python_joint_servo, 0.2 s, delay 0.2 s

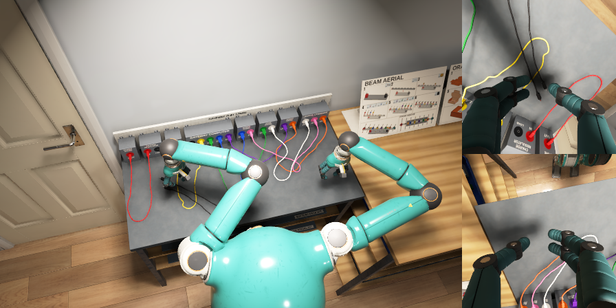R joints 121 104 -82 124 112 -92 -42, 382 -327 144, -1 1 -100, 0 100 1, 27, tips 0 -22 145, 12 22 147, -12 22 147. L joints 148 -16 112 121 -110 -90 -124, 412 292 149, 1 1 -100, -62 79 0, 27, tips 0 23 145, 12 -22 146, -12 -22 146. Torso joints 410. Base. Camera -244 175 1384, 52 -8 -85, -11 -99 2
right.servo_j([2.119, 1.808, -1.428, 2.173, 1.960, -1.604, -0.740])
right.gripper.move(0.027)
right.move_thumb(0.000, -0.022, 0.145)
right.move_index(0.012, 0.022, 0.147)
right.move_middle(-0.012, 0.022, 0.147)
left.servo_j([2.585, -0.278, 1.950, 2.107, -1.924, -1.569, -2.169])
left.gripper.move(0.027)
left.move_thumb(0.000, 0.023, 0.145)
left.move_index(0.012, -0.022, 0.146)
left.move_middle(-0.012, -0.022, 0.146)
torso.move(0.410)
base.move(0.000, 0.000, 0.000)

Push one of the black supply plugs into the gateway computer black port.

right.servo_j([2.119, 1.807, -1.428, 2.172, 1.960, -1.604, -0.739])
right.move_thumb(0.000, -0.023, 0.145)
right.move_index(0.012, 0.021, 0.147)
left.servo_j([2.569, -0.253, 1.948, 2.082, -1.914, -1.563, -2.158])
left.gripper.move(0.024)
left.move_thumb(0.000, 0.021, 0.145)
left.move_index(0.012, -0.020, 0.146)
